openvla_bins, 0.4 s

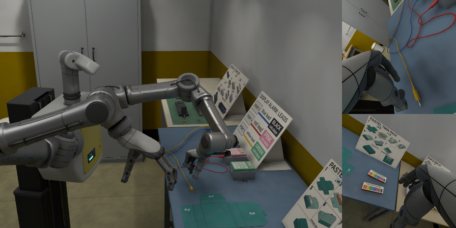R -59 169 969, -2 93 36, 99 7 -13, 104, tips 9 -10 133, 25 112 135, 6 113 135, -11 113 131. L 90 262 1596, -25 93 28, 31 35 -88, 10, tips 17 -32 122, 18 -69 124, 7 -47 80, -11 -44 71. Base. Camera 886, 1 -93 -36

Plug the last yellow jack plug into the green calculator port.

128 128 128 128 128 128 255 128 128 128 128 128 128 128 128 128 128 128 128 128 127 126 127 182 150 24 128 128 128 128 128 128 128 128 128 128 128 128 128 128 128
